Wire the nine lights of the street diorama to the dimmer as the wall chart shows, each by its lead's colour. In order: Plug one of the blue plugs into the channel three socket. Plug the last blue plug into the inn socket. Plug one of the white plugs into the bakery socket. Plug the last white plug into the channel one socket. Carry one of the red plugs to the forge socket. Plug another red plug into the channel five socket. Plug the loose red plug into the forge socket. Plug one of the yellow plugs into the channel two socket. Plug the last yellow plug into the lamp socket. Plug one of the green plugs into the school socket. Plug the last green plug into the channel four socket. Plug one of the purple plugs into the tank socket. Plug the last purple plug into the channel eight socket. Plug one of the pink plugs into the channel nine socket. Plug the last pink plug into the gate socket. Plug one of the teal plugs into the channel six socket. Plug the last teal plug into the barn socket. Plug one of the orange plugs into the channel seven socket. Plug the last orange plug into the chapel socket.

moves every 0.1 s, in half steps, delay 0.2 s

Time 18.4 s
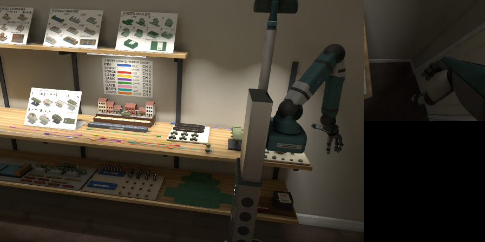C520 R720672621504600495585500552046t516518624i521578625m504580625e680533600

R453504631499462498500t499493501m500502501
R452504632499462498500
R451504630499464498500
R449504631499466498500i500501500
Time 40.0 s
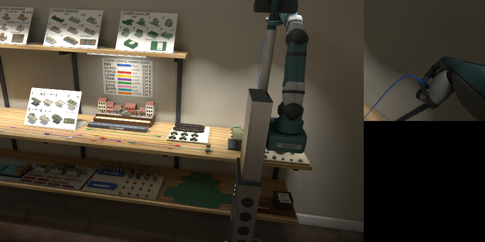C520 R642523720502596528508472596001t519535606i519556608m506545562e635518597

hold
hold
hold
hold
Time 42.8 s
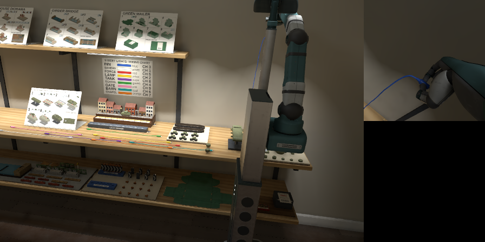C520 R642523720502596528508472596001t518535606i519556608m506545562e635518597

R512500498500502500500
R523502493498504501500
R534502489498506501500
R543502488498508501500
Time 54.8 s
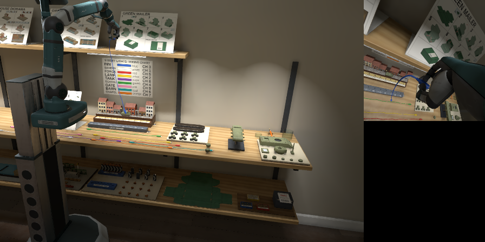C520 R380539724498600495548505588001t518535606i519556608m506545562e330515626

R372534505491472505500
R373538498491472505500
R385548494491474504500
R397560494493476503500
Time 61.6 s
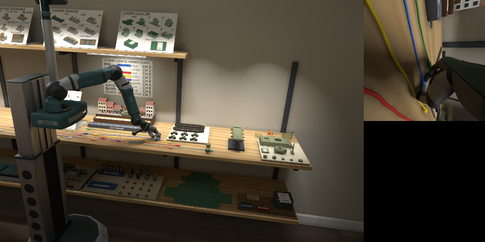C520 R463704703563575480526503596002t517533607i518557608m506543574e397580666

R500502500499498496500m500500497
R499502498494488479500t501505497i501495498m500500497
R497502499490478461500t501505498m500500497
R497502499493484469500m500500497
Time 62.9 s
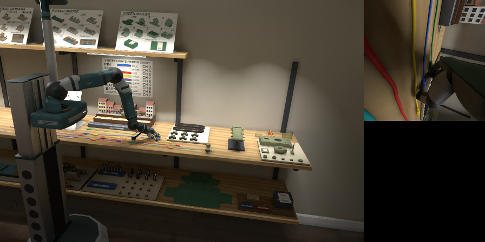C520 R464704703578560485516504599001t518534606i518557607m506544564e397583667

R478440521512502504500t500505498i500496498
R455438540523504511500t501504498
R434442557534506517500t501505498i501495498
R420444566542508521500t501506497i501494497
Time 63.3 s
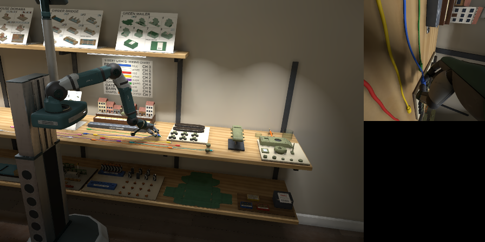C520 R459692708576564489518495598002t518534607i518557608m506545562e393573668

R410446568545508524500t501507496i501493497
R405448565547506527500t501509496i501493496
R402450562545506530500t501510495i502492495
R398452557544506533500i502491495
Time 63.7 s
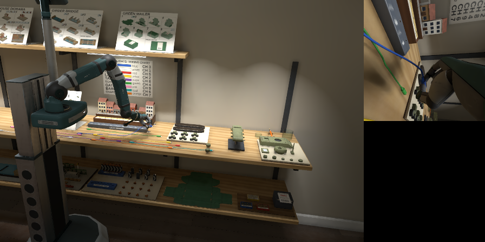C520 R440681722563577508527468591002t518534607i518557608m506545562e384562673

R396454552545504534500t501511494
R393454546546504536500
R392454543544502539500
R388454538543502541500
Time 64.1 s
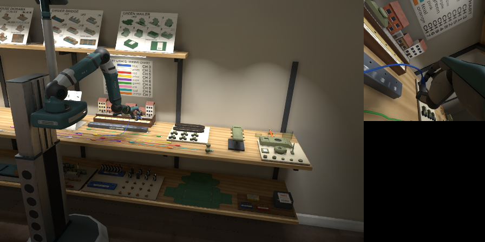C520 R420672733546583530539451578002t518534607i519557608m506545562e373555677

R387454534544500543500
R386456528542498544500
R386456521541496547500
R387456517540496549500
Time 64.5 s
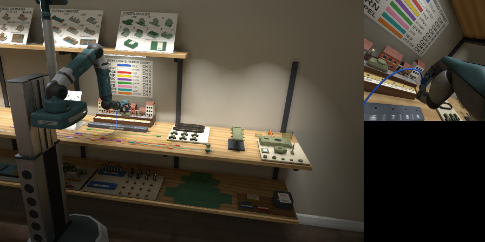C520 R396662741521580556556443560002t518534607i519557608m506545562e363549680

R391458511536494551500
R401464505530494546500
R415468502526494541500
R432476502521494533500
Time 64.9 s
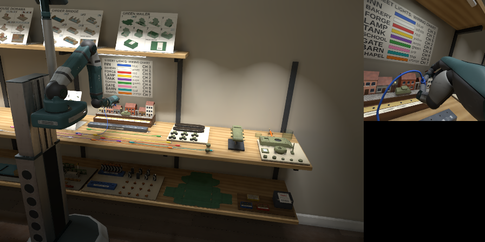C520 R372652744493564576574452547002t518534607i519557608m506545562e353546682

R449482500515494524500
R470490499507496514500
Rt502509495i501492495
R498500501t501506497i500495497
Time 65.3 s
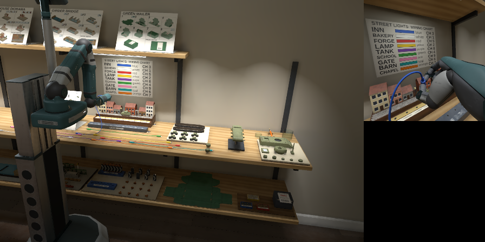C520 R359647745478550584581463544002t518534607i519557608m506545562e348545683

Rt501505498i500496498
hold
hold
hold
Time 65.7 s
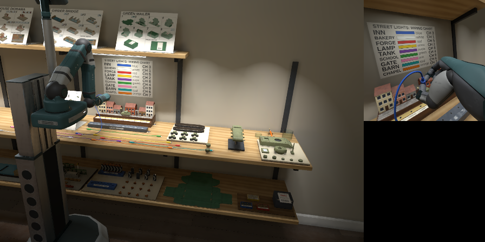C520 R358647745477550584582463544002t518534607i518557608m506545562e348545683

R500516504494500502500
R502534510488500507500
R501552515480500510500
R501566519473500512500t501505497
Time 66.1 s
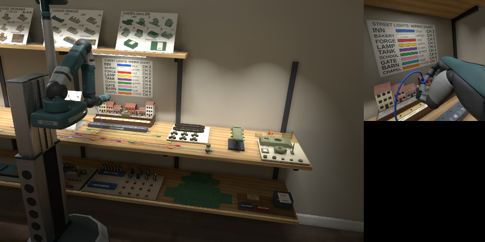C520 R358650746476553581582467546002t518534607i518557608m506545562e348546684

R500580523466500513500t501506496i501494497
R498592529463498514500t501507496
R496594534466498513500t501508496i501493496
R492590535474498510500t502509495i502492495
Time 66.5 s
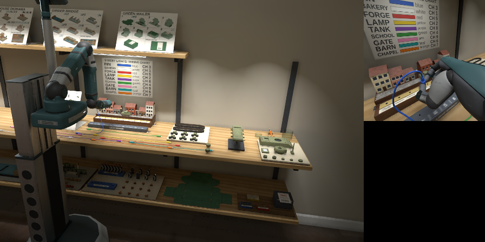C520 R358668750469567568584486552002t518534606i518557608m506545562e348551688

R491578527485496506500t502510495i502491495
R491566516
R496550506t501511495
R501536502t501509495i501492496
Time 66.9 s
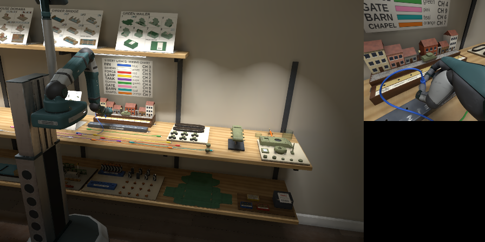C520 R355685756465573558584497555002t519534607i519557608m506545562e348563695

R502518499t500506497i500495498
Rt500505498
hold
hold
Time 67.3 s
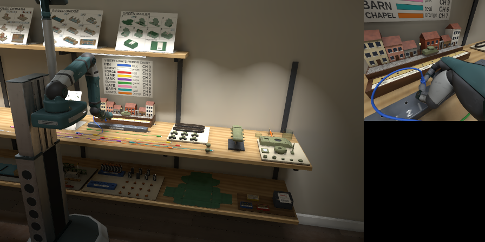C520 R355690757465573558584497555002t519534607i518557608m506545562e348568697

hold
hold
hold
R500504500499498496500
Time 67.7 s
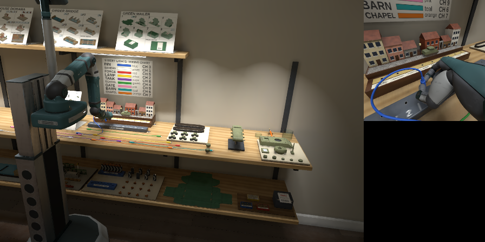C520 R355690756465573558584497555002t518534607i518557608m506545562e348567697

R498508501497494493500
R498510501497494493500
R498508501497494493500
R498508501
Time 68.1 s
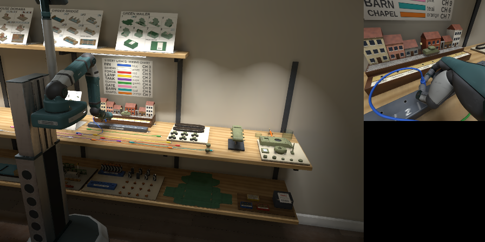C520 R355692757466575556582494557002t518534607i518557608m506545562e348568698

R500508500
R500510500
R500508500
R503506497t500506497
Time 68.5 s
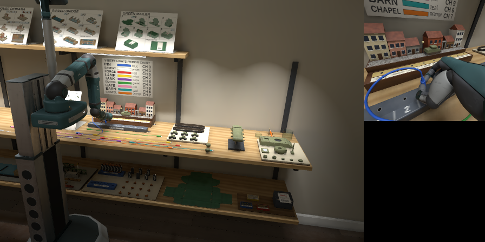C520 R355694757466576555581493559002t519534607i518557608m506545562e348570698

R504504494t500507496i501494497
Rt500508496i501493497
Rt500509495i502492496
R501502497500500500500t500510495
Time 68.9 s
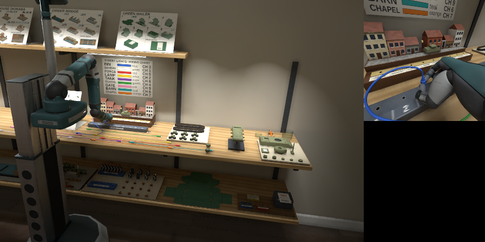C520 R356694756467576555581493558002t519534607i519556608m506545562e349570699

Rt500511494i502491495
R500502500
hold
hold
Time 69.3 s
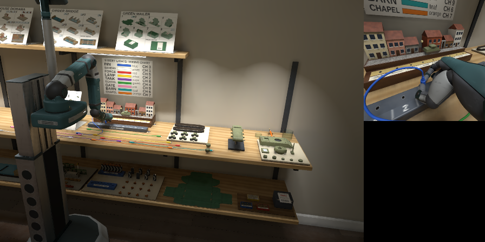C520 R356694756467576555581493558002t519534607i520556608m506545562e349570699

hold
R501502497t500513493i501489493
Rt501518489i503484489m500500501
R501504497t501519489
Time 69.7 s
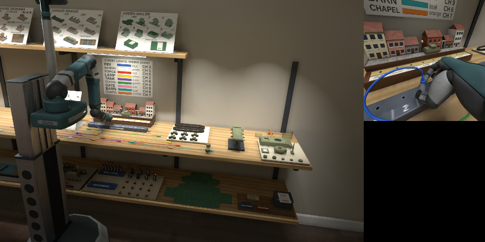C520 R356694756467576555581493558002t519534607i519556608m506545562e349570699

R501508497t501520488i504483489
R501510497
R501512497
R499514498
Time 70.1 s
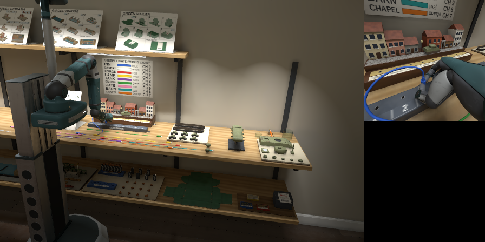C520 R356694756467576556581493558002t520534607i519556608m506545563e349571699

R499514498
R501516497
R501516497
R500516496
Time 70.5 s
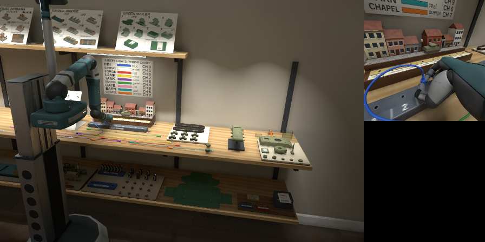C520 R356695756467576556581492558001t522534607i519556607m506545563e349572699

R499514498
R501514497
R501516497
Rt497519488m500500499
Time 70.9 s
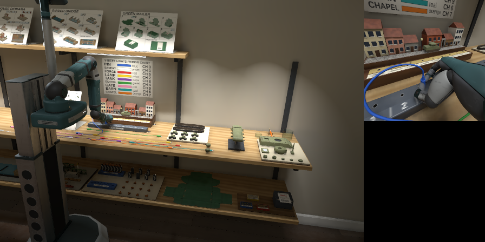C520 R356696756467576556581492558001t522534607i519556607m506545563e349573699

hold
hold
R500506500
R501498502t498515492i503487493
R499496503t499505498i501495498
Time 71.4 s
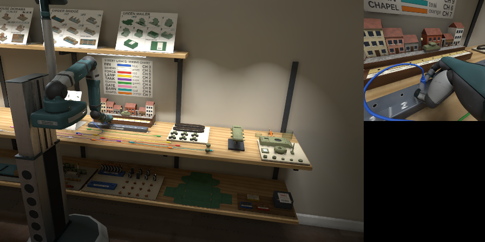C520 R356697756467576555581492558001t523534607i519556607m506545562e349573699

Rt500499500i500501500
Rt501497499i500503499
Rt500495499i499506499
Rt498493501i499510500m500499505
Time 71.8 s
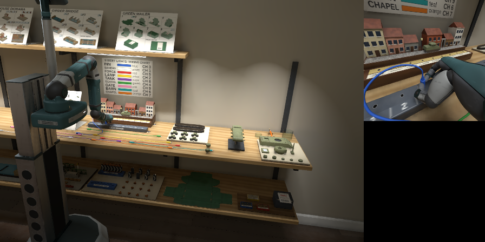C520 R356696756467577555581493558003t522532607i519557608m506545562e349572699

Rt496494501m500498507
Rt496499500i499505501m500499508
R501498497i500501500m500500507
R508492488500502500500t498502499m500500505
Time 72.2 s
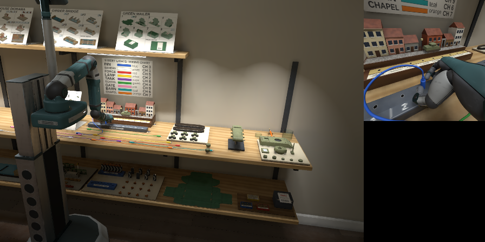C520 R356696756467576555581493558014t519526607i517566608m506543569e349572699

R516482479500504500500
R514458480500504500500
R510434486m500500501
R505412492500502500500
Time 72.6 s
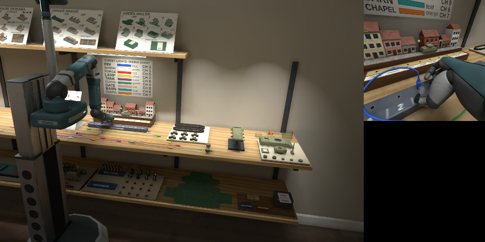C520 R358691753468576556582493557012t517528606i518566608m506543574e350568697

R502398493
R495392481
R489396464
R484422446
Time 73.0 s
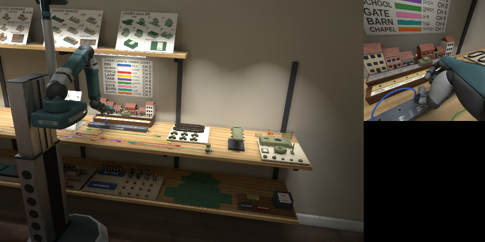C520 R359671750469576556583493556012t517528606i518566608m506543574e348548686

R482450434
R484470440501502502500
R487480454
R490490474
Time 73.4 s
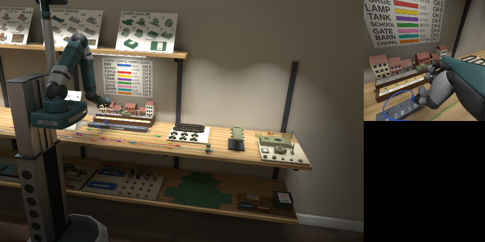C520 R356658738469576557583493555012t517528606i518566608m506543574e344535674

hold
hold
hold
R501500502
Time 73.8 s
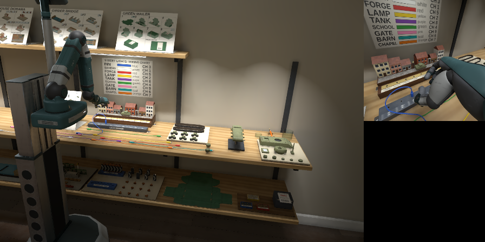C520 R355657735469576557583493555012t517528606i518566608m506543574e344534673

hold
hold
hold
B497500500
B488500500
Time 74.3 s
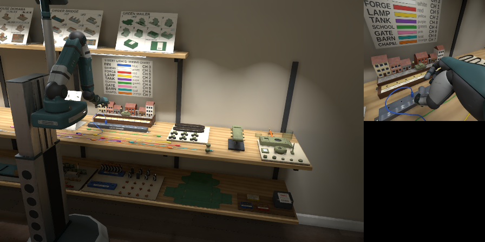C520 R355657735469576557583493555012t517528606i518566608m506543574e344534673

B474500500
B461500500
B451500501
B443500501
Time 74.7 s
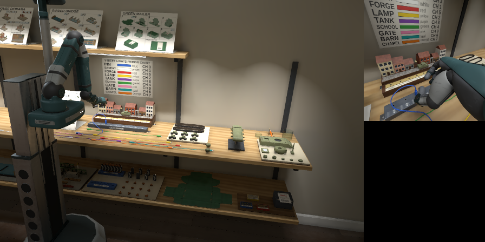C520 R345657736469576557583493555012t517528606i518566608m506543574e334534674

B438500500
B436500500
B438500500
B443500501
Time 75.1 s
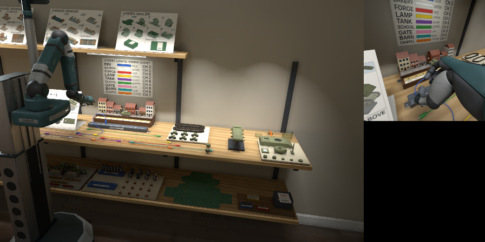C520 R319657740469576557583493555012t517528606i518566608m506543574e309534678

B450500501
B461500500
B473500500
B487500500
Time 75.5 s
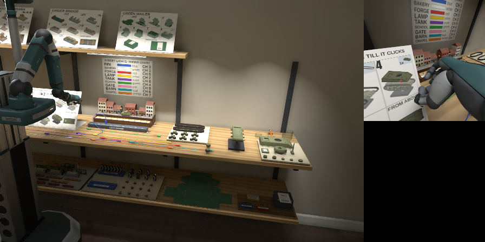C520 R296657744469576557583493555012t517528606i518566608m506543574e288534681

hold
hold
hold
hold
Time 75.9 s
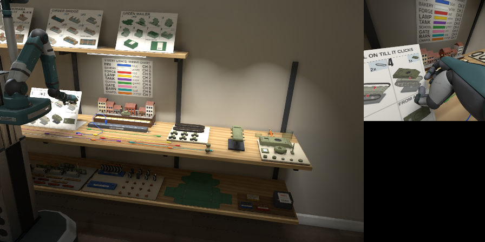C520 R295657744469576557583493555012t517528606i518566608m506543574e284534682

hold
hold
hold
hold
